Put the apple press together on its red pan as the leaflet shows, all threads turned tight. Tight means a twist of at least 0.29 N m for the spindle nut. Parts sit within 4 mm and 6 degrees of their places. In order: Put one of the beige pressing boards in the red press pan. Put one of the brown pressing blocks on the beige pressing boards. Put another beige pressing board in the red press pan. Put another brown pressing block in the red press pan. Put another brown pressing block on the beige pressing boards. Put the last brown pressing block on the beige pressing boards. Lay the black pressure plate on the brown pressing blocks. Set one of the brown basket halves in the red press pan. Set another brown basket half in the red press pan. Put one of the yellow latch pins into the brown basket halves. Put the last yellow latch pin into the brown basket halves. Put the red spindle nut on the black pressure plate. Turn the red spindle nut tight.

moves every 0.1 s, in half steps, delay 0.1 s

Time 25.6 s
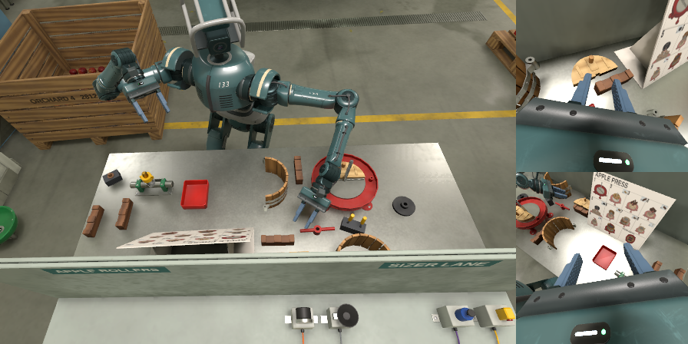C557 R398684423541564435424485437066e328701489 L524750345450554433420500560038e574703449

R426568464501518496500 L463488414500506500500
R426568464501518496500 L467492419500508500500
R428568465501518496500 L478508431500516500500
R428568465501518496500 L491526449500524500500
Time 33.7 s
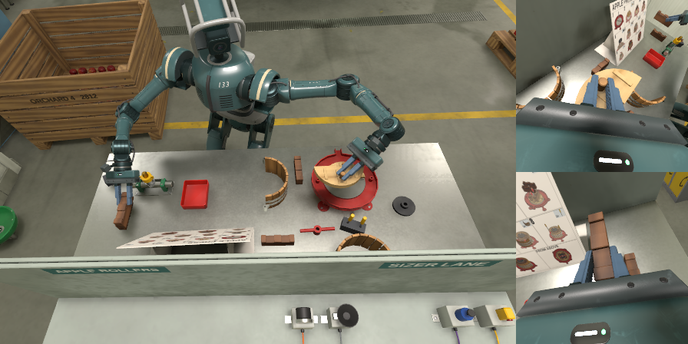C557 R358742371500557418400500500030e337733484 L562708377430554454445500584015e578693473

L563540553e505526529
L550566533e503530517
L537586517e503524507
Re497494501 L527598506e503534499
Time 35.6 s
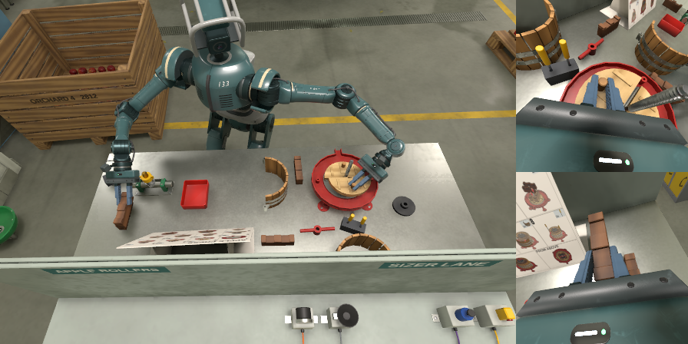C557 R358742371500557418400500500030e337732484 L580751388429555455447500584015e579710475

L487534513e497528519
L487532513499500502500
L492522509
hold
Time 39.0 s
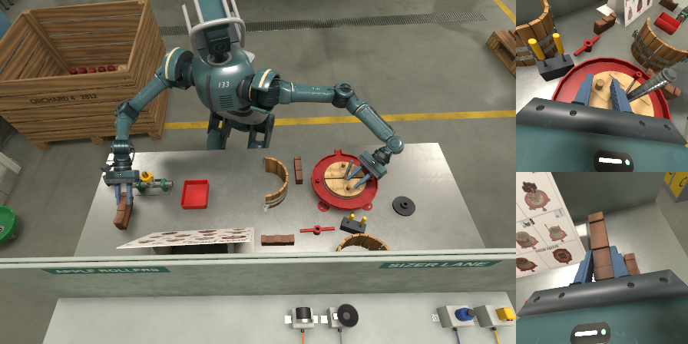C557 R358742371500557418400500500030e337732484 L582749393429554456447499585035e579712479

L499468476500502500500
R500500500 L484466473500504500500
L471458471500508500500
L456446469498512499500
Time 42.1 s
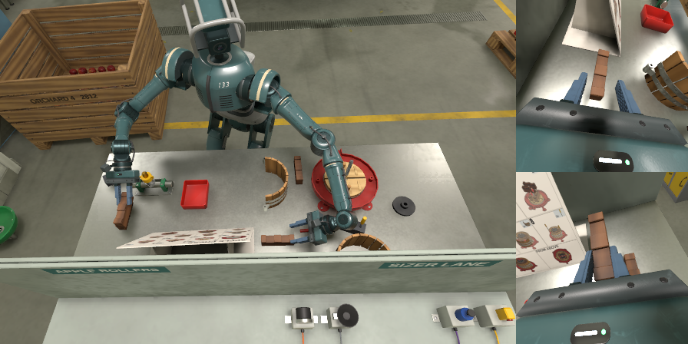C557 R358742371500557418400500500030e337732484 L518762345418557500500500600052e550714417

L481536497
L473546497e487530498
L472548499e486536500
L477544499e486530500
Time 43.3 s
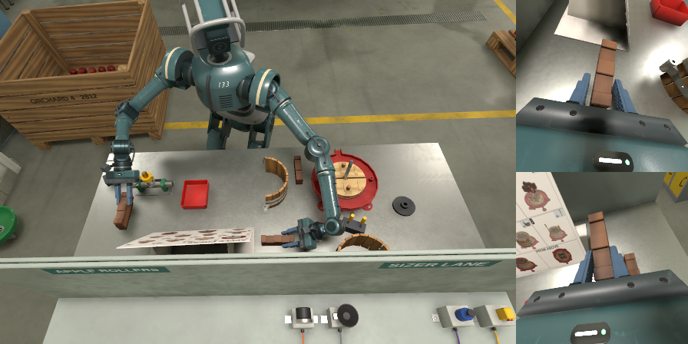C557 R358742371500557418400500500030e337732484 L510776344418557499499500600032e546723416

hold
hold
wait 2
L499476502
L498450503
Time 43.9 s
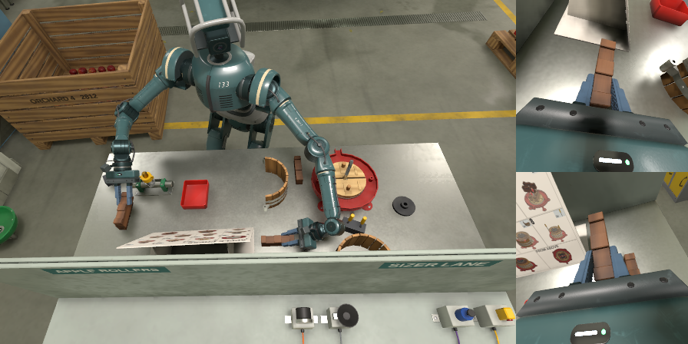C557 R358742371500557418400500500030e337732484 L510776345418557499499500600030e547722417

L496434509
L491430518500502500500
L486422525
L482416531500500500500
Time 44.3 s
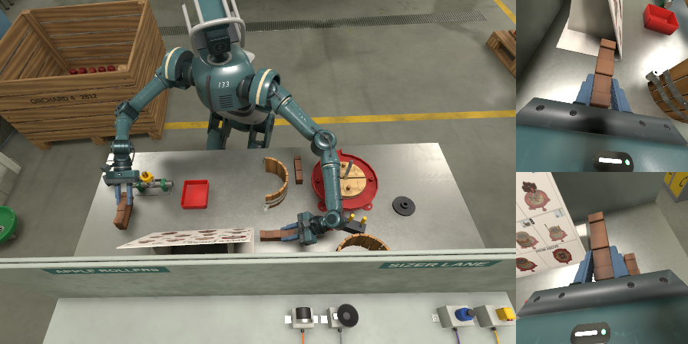C557 R358742371500557418400500500030e337732484 L509762347418558500500500600030e555716422

L479414536
L478416538
L481432533
L486452525
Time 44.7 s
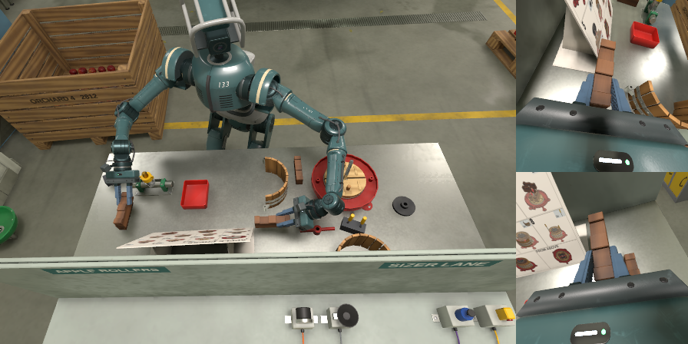C557 R358742371500557418400500500030e337732484 L504744354418558499499500600030e563709430

L492476512
L498492503
L500500500500500500500
hold
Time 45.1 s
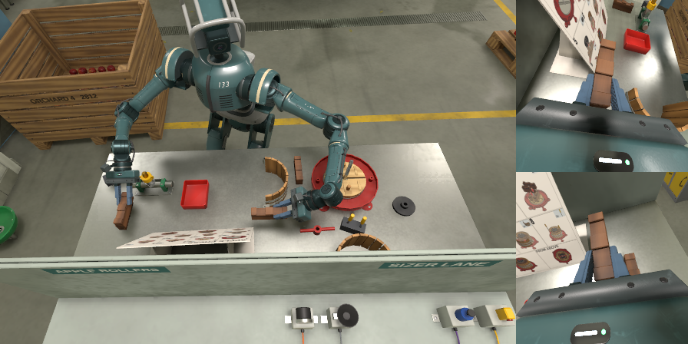C557 R358742371500557418400500500030e337732484 L503739357418557499499500600030e564708431

hold
B499501500
B498503500
B496505500
B495508500
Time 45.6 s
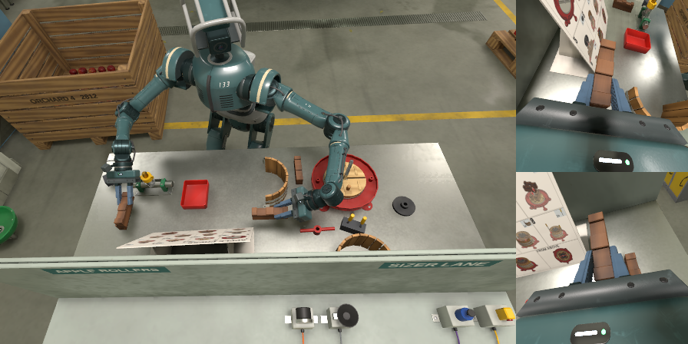C557 R360742371500557418400500500030e338732485 L504739357418557499499500600030e565708431

B493510500
B491512500
B490514500
B488516500
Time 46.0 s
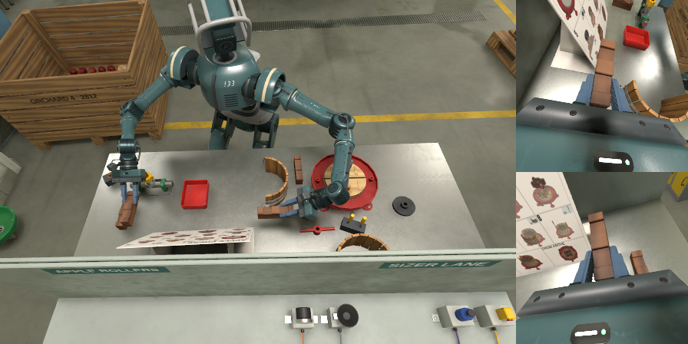C557 R366742372500557418400500500030e344732486 L510739358418557499499500600030e571708432

B487518500
B485520500
B484522500
B483524500
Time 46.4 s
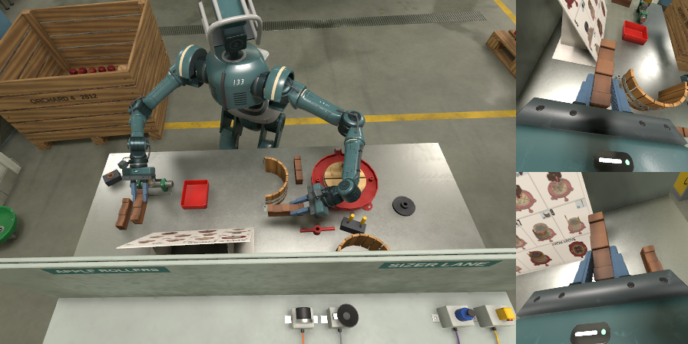C557 R376742375500557418400500500030e355732488 L521739360418557499499500600030e582708435

B482526501
B480528501
B479529500
B478531500
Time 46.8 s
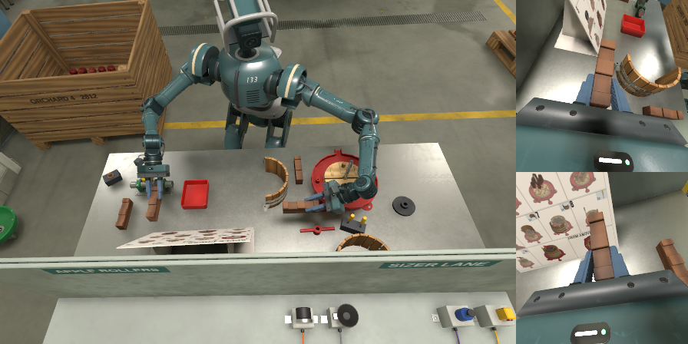C557 R391742377500557418400500500030e369732491 L535739363418557499499500600030e596708438

B477532500
B476533500
B475534500
B474536500
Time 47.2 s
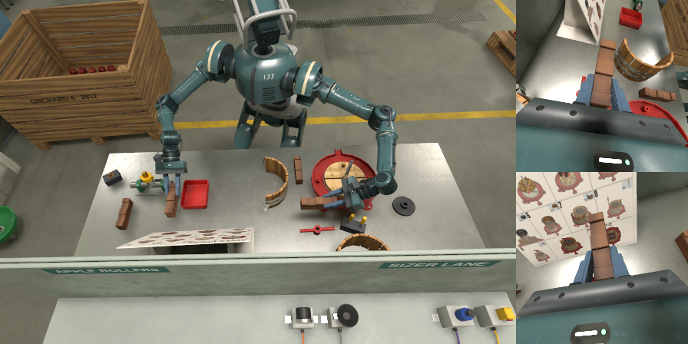C557 R408742381500557418400500500030e387732494 L553739367418557499499500600030e614708441

B474537500
B473538500
B473538500
B472539500
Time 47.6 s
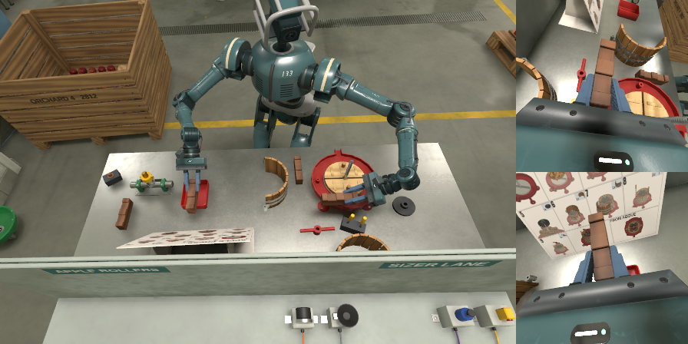C557 R428742385500557418400500500030e407732498 L573739371418557499499500600030e634708445

B472539500
B471540500
B471540501
B471540501
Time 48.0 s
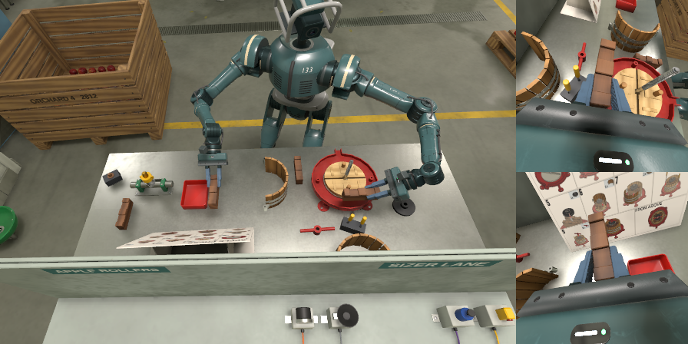C557 R449742389500557418400500500030e428732502 L594739375418557499499500600030e655708450

B471540500
B471540500
B472540500
B472540500
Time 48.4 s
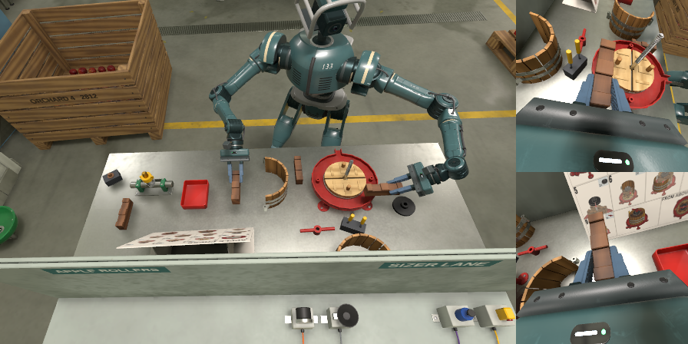C557 R471742393500557418400500500030e449732507 L615739380418557499499500600030e676708454

B472540500
B472539500
B473538500
B473537500
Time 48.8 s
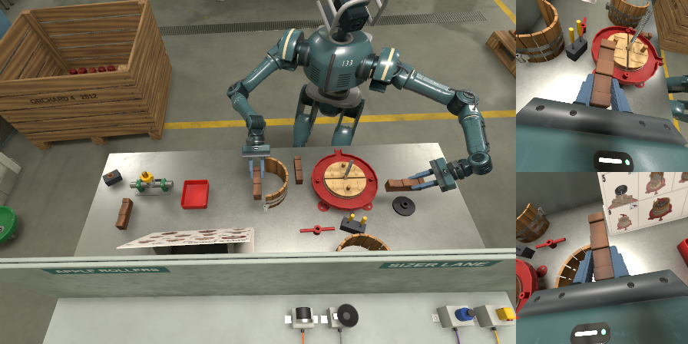C557 R491742398500557418400500500030e469732511 L636739384418557499499500600030e697708458

B474536500
B475535500
B476533500
B477532500
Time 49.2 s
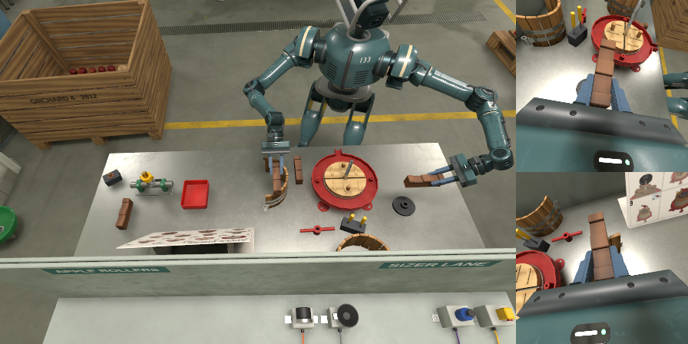C557 R510742401500557418400500500030e488732515 L654740388418557499499500600030e715708462

B478531501
B478530501
B479528500
B481526500
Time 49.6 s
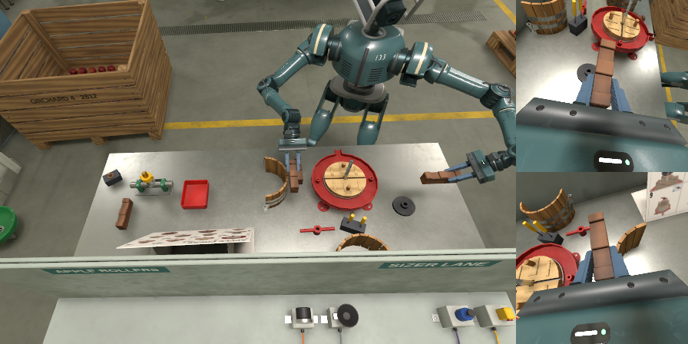C557 R526742405500557418400500500030e504732518 L670739391418557499499500600030e731708466

B483525500
B484523500
B485521500
B486519500
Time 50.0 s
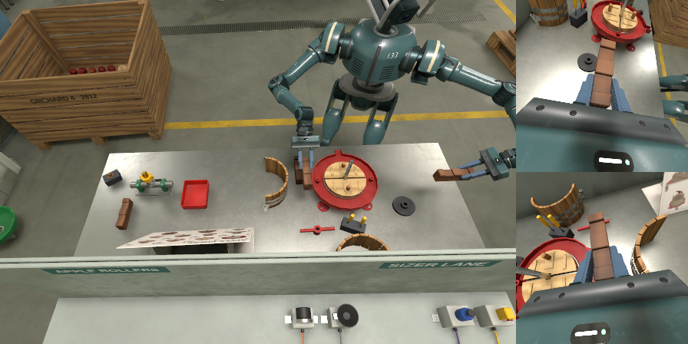C557 R538742407500557418400500500030e516732520 L683739394418557499499500600030e743708468

B488517500
B489515500
B491513500
B492511500
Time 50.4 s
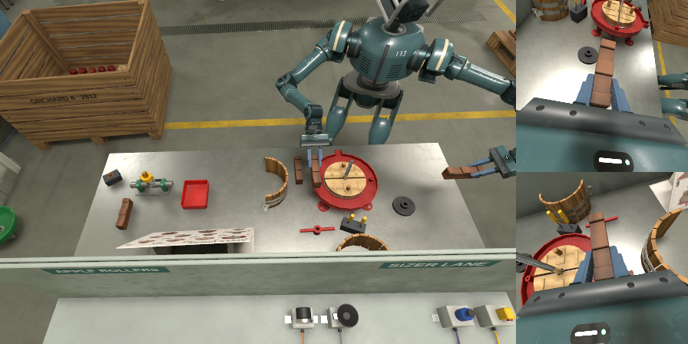C557 R546742409500557418400500500030e524732522 L691739395418557499499500600030e751708470

B494508500
B496506500
B497504500
hold
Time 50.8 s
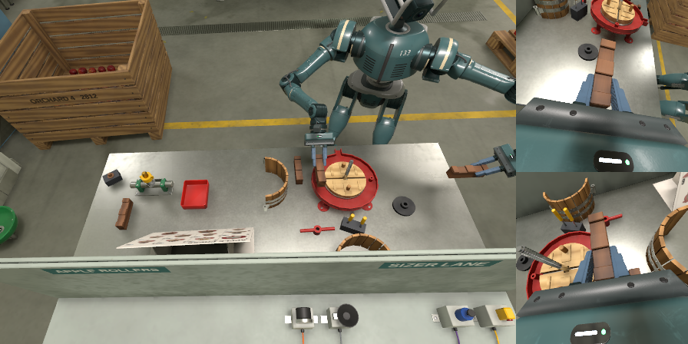C557 R550742409500557418400500500030e528732523 L694739396418557499499500600030e755708470

hold
hold
hold
hold
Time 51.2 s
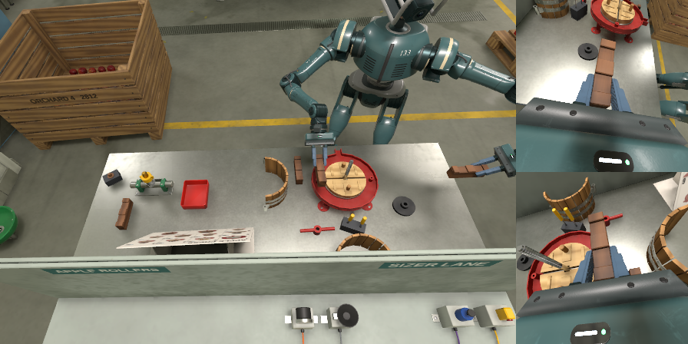C557 R550742409500557418400500500030e528732523 L694739396418557499499500600030e755708471

R518502502
R539506502
R556510503
R560512503
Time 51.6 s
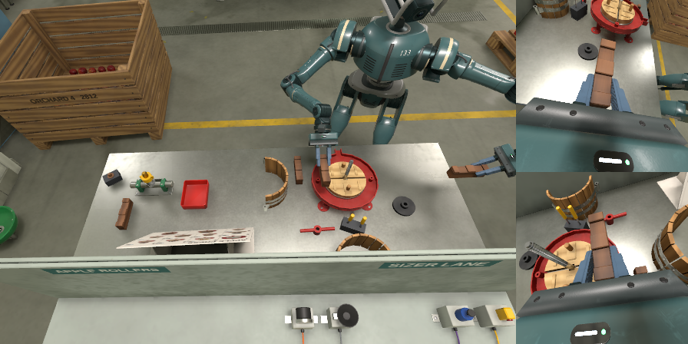C557 R557743410500557418400500500030e530734521 L694739396418557499499500600030e755708471

R556510503501500498500
R544506502
R531504501
R519504500
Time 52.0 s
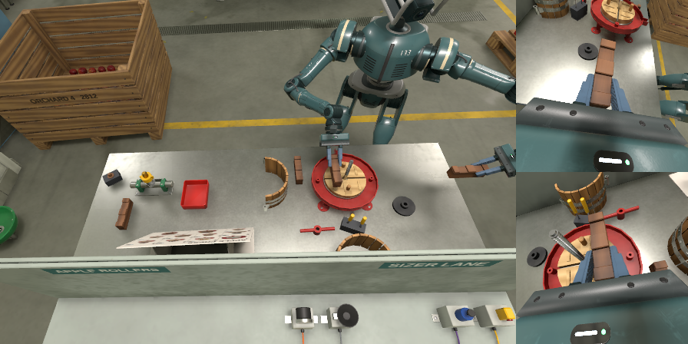C557 R567745410500558418400500500030e533736518 L694739396418557499499500600030e755708471

R511502502500498500500
hold
hold
hold
hold
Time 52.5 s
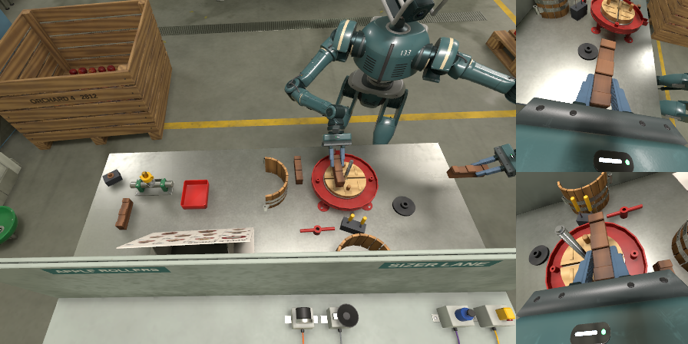C557 R568745410501558418400500499030e534736518 L694739396418557499499500600030e755708471

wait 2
R504512501497500501500
R511524502494502501500
R513528502493502500500
R512524500494500501500
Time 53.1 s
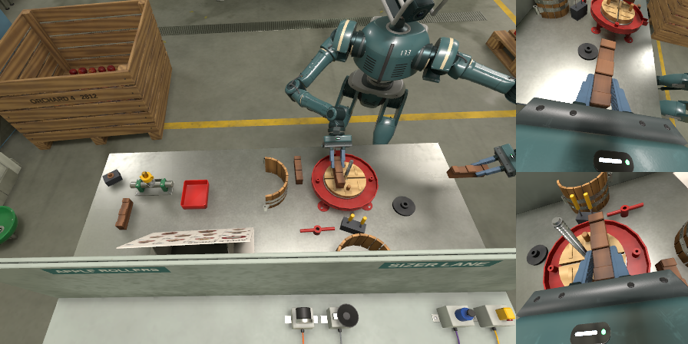C557 R570749411500555417400500500030e535740519 L694739396418557499499500600030e755708471

R509520501496500499500
R506512502497500501500
R502504501
hold
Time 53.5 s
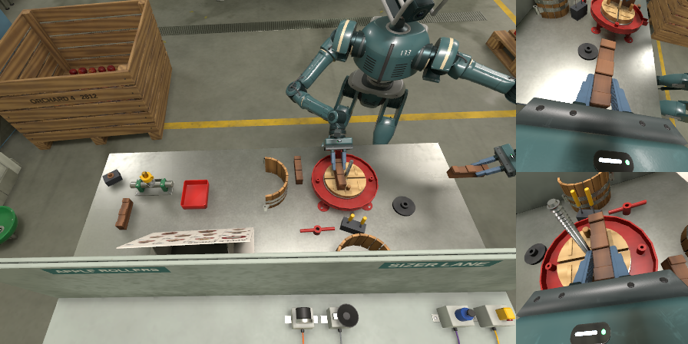C557 R571752411500554416400499500030e536742520 L694739396418557499499500600030e755708471

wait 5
R500500500
R500502500
R502506501
R502510501
R500510500501500498500
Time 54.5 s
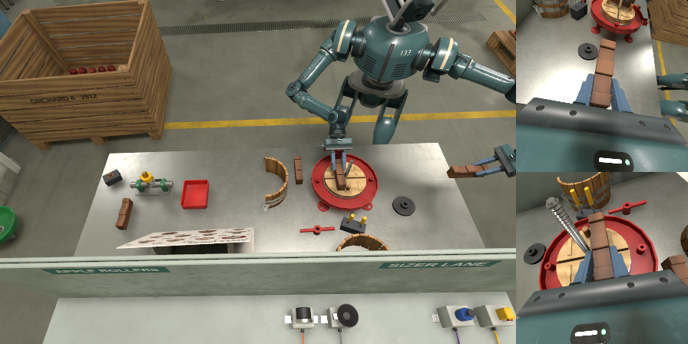C557 R571753411500554416400499500030e536742521 L694739396418557499499500600030e755708471

R500506500506500499500
R500504500
R501504498504500501500
hold
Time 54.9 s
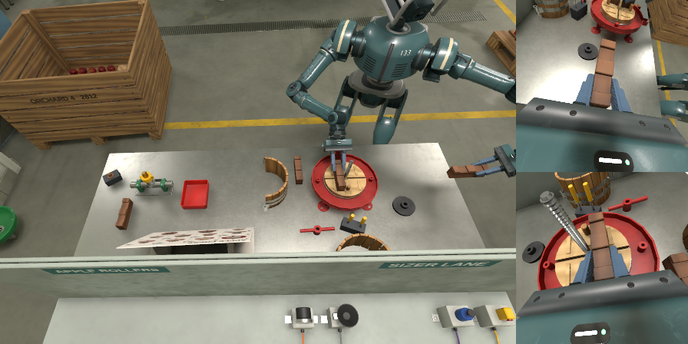C557 R571754411500556417400500500030e536742520 L694739396418557499499500600030e755708471

R500502500
hold
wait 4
R500502500500500500510
R500502500500500500508
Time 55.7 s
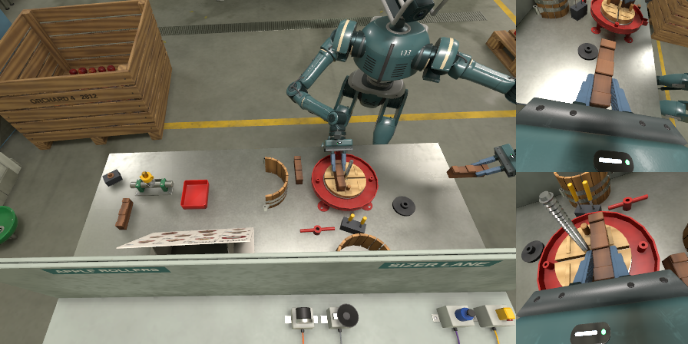C557 R571754411500557418400500500032e536742519 L694739396418557499499500600030e755708471

hold
hold
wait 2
R499480509
R499458521
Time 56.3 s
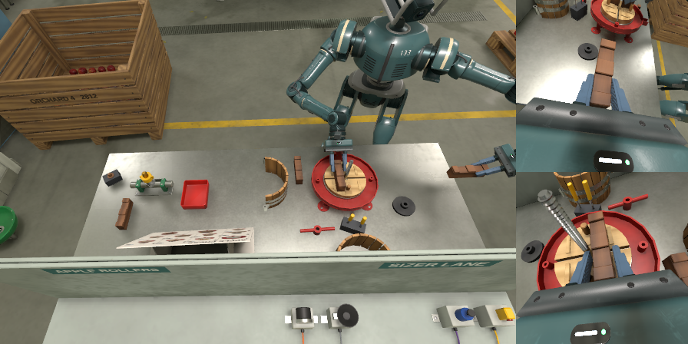C557 R571753411500557418400500500038e536741520 L694739396418557499499500600030e755708471

R495446526
R490448527500500500514
R478454526
R464462529503500499500
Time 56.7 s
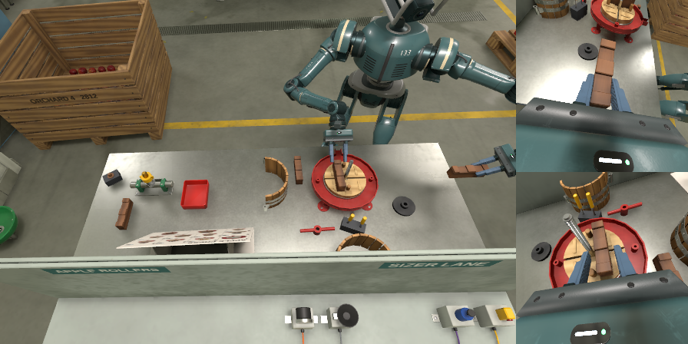C557 R569742417500557418400500500052e531737522 L694739396418557499499500600030e755708471

R453482532
R448504533503500499500
R443528537504500501500e467494555
R439544539504500501500
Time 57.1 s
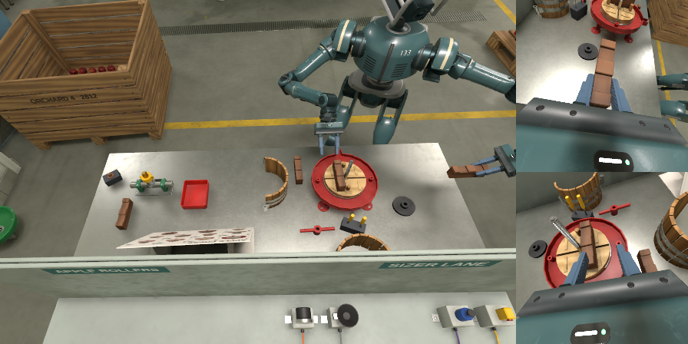C557 R557742424500559419400500500052e524735531 L694740396418557499499500600030e755708471

R435552541504500501500
R431556543
R432556542503500499500
R437552538506500499500
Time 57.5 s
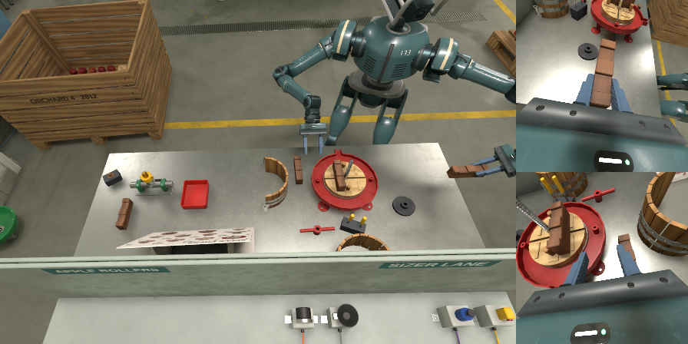C557 R543754434500561421400500500052e519735547 L694739396418557499499500600030e755708471

R448542533
R459534526
R474524519
R483514511
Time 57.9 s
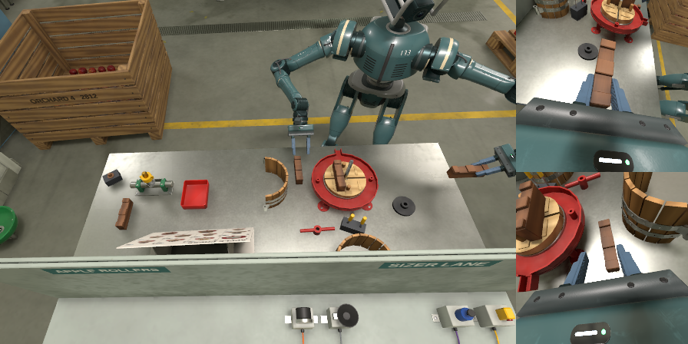C557 R534762439500562422400500500052e517734555 L694739396418557499499500600030e755708471

R492506505502500501500
hold
hold
hold
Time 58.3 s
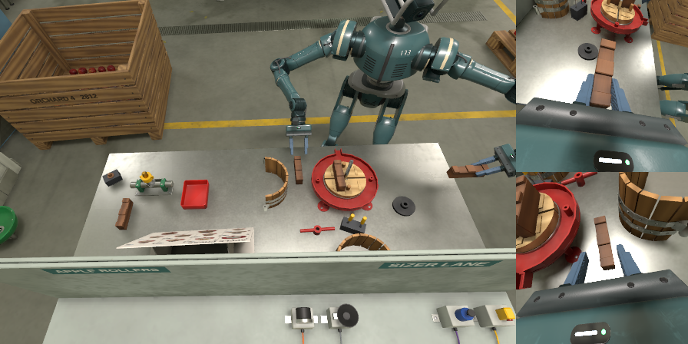C557 R533762440500563422400499500052e517734556 L694739396418557499499500600030e755708471

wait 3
R499516490
R498532482
R498542475501500498500
R496542473
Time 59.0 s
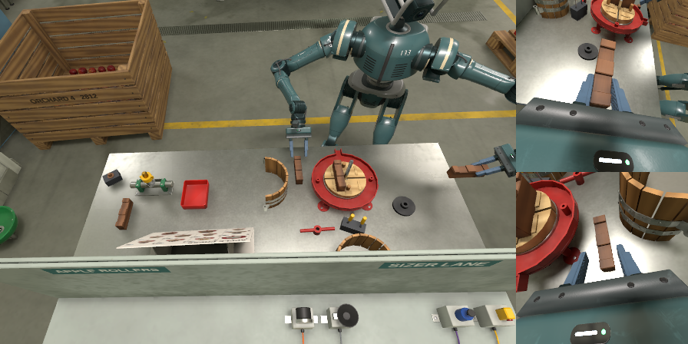C557 R532767437500563422400500500052e518737553 L694739396418557499499500600030e755708471

R496538476
R498530482
R498516489
hold
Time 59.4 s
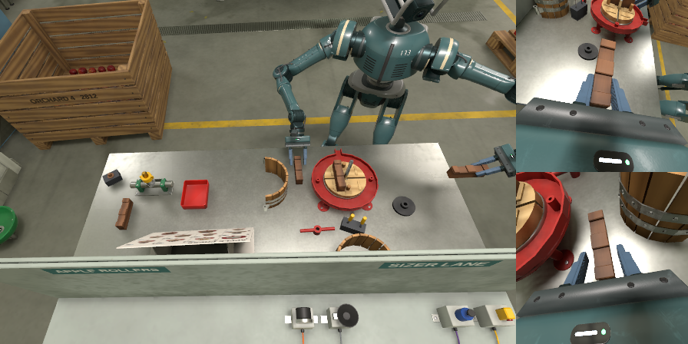C557 R532774432501563423400500499052e521740549 L694739396418557499499500600030e755708471

hold
R502500501500500500460
R500500500500500500460
R500500500500500500460
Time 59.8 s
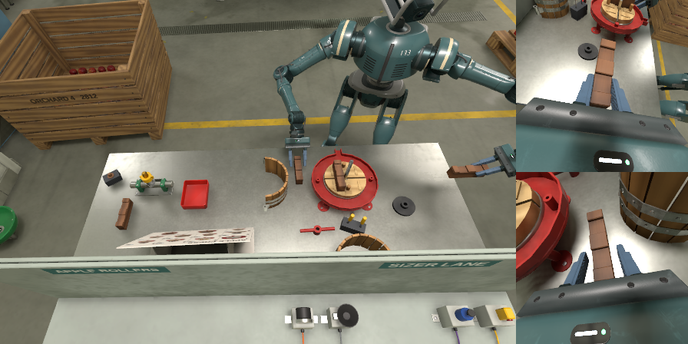C557 R532775432500563423400500500044e521740549 L694739396418557499499500600030e755708471

R500498500500500500461
hold
hold
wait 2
R500476500
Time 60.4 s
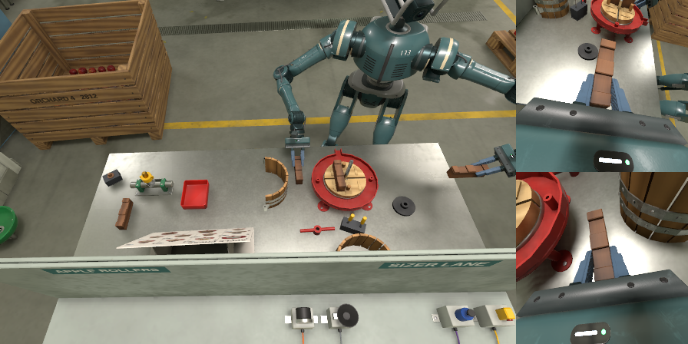C557 R532775432500563423400500500030e521740549 L694739396418557499499500600030e755708471

R503454499
R507438497e489474495
R512434496
R522424493
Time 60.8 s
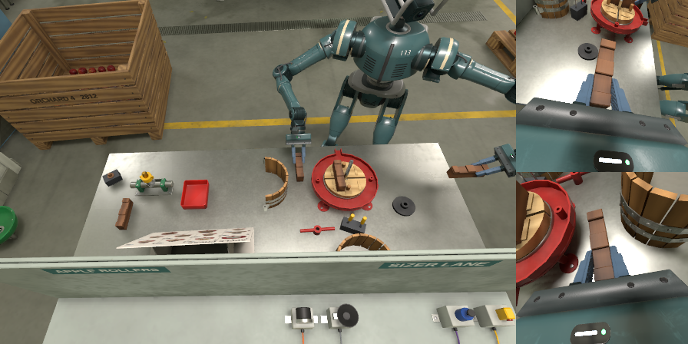C557 R533764432500563423400500500030e519735548 L694739396418557499499500600030e755708471

R528416490
R531406489
R534402489
R535400487
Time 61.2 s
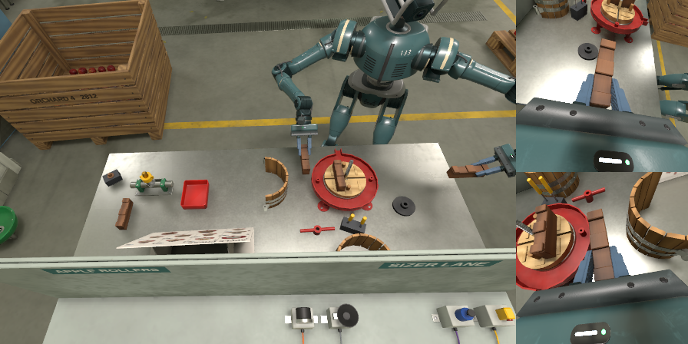C557 R539746430500563423400500500030e518730541 L694739396418557499499500600030e755708471

R534400489
R535404487
R538410486
R553426482
